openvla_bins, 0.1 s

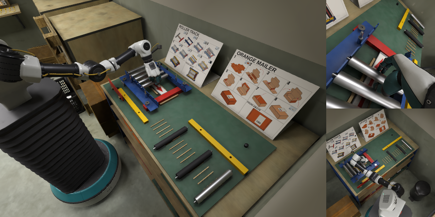R -52 -184 1112, -5 53 85, 57 71 -41, 35, tips 15 21 124, 23 72 125, 6 71 125, -10 41 59, -22 40 54. Base. Camera 757, -6 -68 -73

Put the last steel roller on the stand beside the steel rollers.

129 124 123 128 128 128 90 128 128 128 128 128 128 128 128 128 128 129 131 128 128 128 128 128 128
